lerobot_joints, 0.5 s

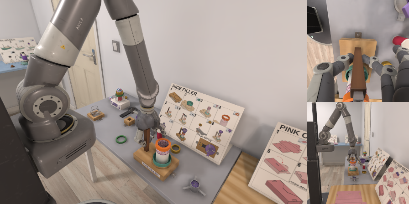R joints 16 27 -11 139 15 18 -41, 371 -155 96, 0 0 -100, 99 -14 0, 14, tips 0 -20 175, 30 94 176, 0 17 177, -30 95 176. Torso joints 809. Camera -120 -501 654, 73 47 -49, 56 -83 3
{"j1.pos": 16.3, "j2.pos": 27.0, "j3.pos": -10.9, "j4.pos": 138.7, "j5.pos": 15.0, "j6.pos": 17.6, "j7.pos": -41.1, "grip.pos": 9, "thumb_x.pos": 0.0, "thumb_y.pos": -20.4, "thumb_z.pos": 174.9, "index_x.pos": 30.3, "index_y.pos": 94.3, "index_z.pos": 175.9, "middle_x.pos": 0.0, "middle_y.pos": 17.3, "middle_z.pos": 176.6, "ring_x.pos": -30.3, "ring_y.pos": 95.1, "ring_z.pos": 176.0, "t1.pos": 808.5}

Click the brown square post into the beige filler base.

{"j1.pos": 19.0, "j2.pos": 30.8, "j3.pos": -7.9, "j4.pos": 138.2, "j5.pos": 17.8, "j6.pos": 13.3, "j7.pos": -41.7, "grip.pos": 0, "thumb_x.pos": 0.0, "thumb_y.pos": -9.5, "thumb_z.pos": 170.2, "index_x.pos": 30.3, "index_y.pos": 94.3, "index_z.pos": 175.8, "middle_x.pos": 0.0, "middle_y.pos": -0.2, "middle_z.pos": 168.9, "ring_x.pos": -30.3, "ring_y.pos": 95.0, "ring_z.pos": 176.1, "t1.pos": 807.7}
